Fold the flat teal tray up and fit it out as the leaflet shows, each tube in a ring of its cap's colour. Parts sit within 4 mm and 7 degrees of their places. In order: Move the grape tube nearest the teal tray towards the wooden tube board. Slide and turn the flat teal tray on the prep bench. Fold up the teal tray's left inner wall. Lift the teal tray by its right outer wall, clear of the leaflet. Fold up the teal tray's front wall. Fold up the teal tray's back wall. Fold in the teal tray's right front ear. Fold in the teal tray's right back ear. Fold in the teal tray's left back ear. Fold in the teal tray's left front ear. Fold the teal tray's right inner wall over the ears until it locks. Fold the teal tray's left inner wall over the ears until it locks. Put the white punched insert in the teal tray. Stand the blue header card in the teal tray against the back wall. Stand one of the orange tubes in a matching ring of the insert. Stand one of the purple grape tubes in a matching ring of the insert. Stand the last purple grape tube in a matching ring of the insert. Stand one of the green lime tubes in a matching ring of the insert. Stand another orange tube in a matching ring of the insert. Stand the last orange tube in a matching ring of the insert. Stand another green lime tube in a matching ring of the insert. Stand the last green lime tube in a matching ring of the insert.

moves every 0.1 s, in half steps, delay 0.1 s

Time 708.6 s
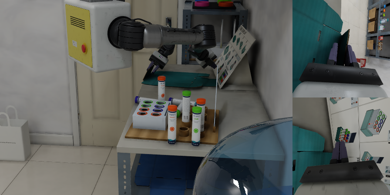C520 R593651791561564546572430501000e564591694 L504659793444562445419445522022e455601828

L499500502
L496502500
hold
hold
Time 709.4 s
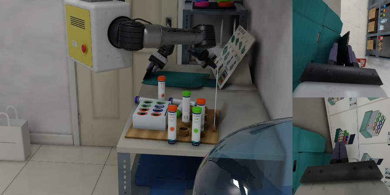C520 R593651791561564546572430501000e564591694 L504659793444562445419445522022e454601829

hold
hold
hold
hold
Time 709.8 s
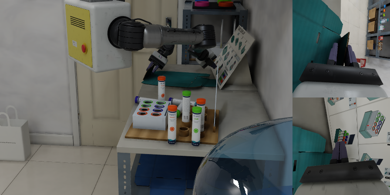C520 R593651791561564546572430501000e564591694 L504659793444562445419445522022e454601829

R501504479497504501500 L498504503509508494500
R501508456496510500500 L496508507517514487500
R501512430494516501500 L496510507519518484500
R500516413493520500500 L496512507521518485500
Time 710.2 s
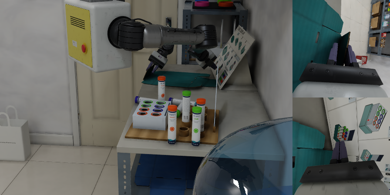C520 R593652785563565542572431499000e567591689 L503660794444569454417448523022e453599829

R502518402491524499500e527492453 L496512507522518483500
R502520398490524501500e526488450 L496510507522520483500
R500518401490524501500 L496510507522520483500e497482505
R500516408490522501500 L496510507522518483500
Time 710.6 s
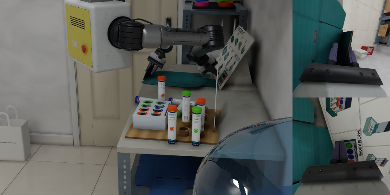C520 R593656764569568526571431492000e572589678 L502662796448582474415455527022e452596830

R499512429493518500500 L496508507522518483500
R499508452496512500500 L497508508522518483500
R500504477496506500500 L497508508522520483500
L497510508521520485500
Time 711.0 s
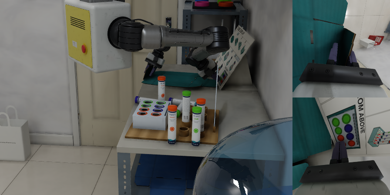C520 R593658751571568515570430487000e575589672 L501664798458591495414461532022e451594831

R500500500 L497508508521518485500
L497506508518514486500
L498504503510508492500
hold
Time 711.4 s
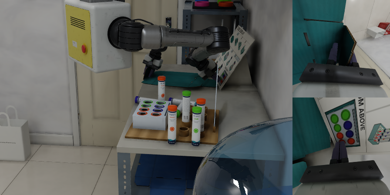C520 R593658750571569514570430487000e575589672 L501666799468594513414466538022e450593832

hold
L500500500500500500500
hold
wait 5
R505502503 L493500481505502496500
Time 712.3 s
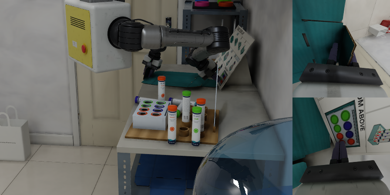C520 R593658750571569514570430487000e574589672 L501666799469594514414466538022e450593832

R510504504 L487500464511506490500
R511504505 L487500464517508487500
R511504505 L493498477523508486500
R512504507 L499498494527510486500
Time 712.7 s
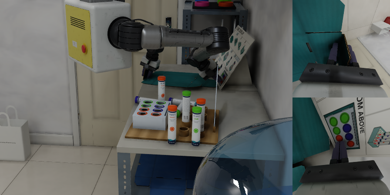C520 R595658751571569514570430487000e574590673 L498666793477594524413469538022e451594831

R513504506 L505498508530512486500
R511504505 L506498513533512485500e519494495
R510504506 L507498516533512485500
L508498517533512485500
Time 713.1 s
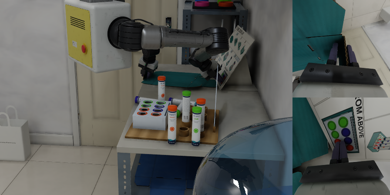C520 R597659752571569514570430487000e574591674 L499665794490588546413470539022e455593830

L508498517533512485500
R507504500 L509498515533512485500
L508498514532512487500
L508496514533512488500
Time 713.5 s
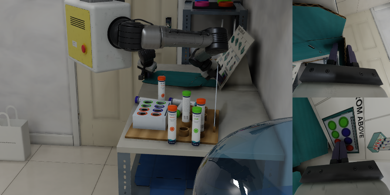C520 R597659753571569514570430487000e574591674 L501664797505575566413471540022e459594828

L508496514534512486500
L509496512530510486500
L506494509526510488500
L505496503517506492500
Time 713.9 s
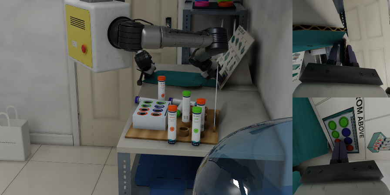C520 R597659753571569515570430487000e574591674 L502663800518557580413471540022e463596826

hold
L503500499
hold
hold
hold
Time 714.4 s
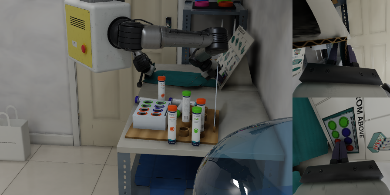C520 R597659753571569514570430487000e574591674 L503662800521552583413471540022e464596826

hold
hold
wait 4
L502502504500500500478
L503502507
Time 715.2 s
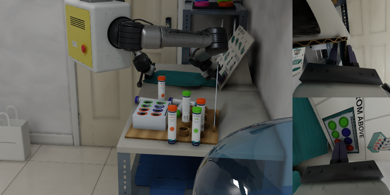C520 R597659753571569514570430487000e574591674 L503662800521552583413471540022e464596826

L504502509
L504504509
L504504509500502500500
L504502509
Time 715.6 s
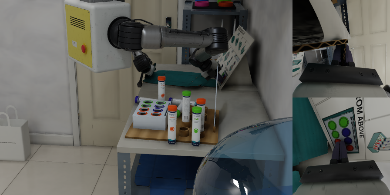C520 R597659753571569514570430487000e574591674 L503663803521552583413471540003e463596826

L503502507
L501504506
hold
hold
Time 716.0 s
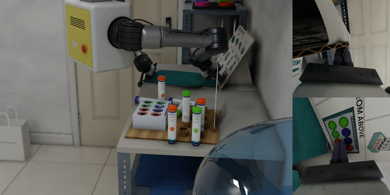C520 R597659753571569514570430487000e574591674 L503663804522552583413471541003e462595827

hold
hold
hold
hold
